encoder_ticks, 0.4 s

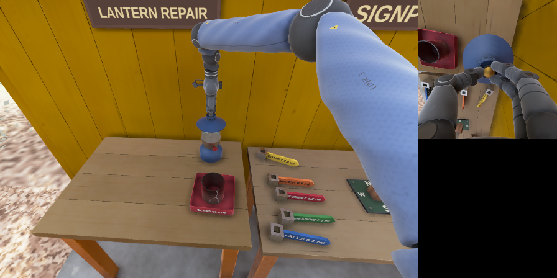R joints 107 -1 -120 54 -76 31 140, 969 63 312, 0 -1 -100, 100 7 0, 12, tips 0 -18 175, 15 17 177, -15 16 177. Torso joints 734. Camera 143 5 801, 77 7 -63, 8 -100 0
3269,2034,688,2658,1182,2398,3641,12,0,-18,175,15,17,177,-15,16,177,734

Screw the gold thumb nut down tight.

3273,2032,678,2659,1191,2410,3659,1,0,3,165,15,0,170,-15,0,171,733
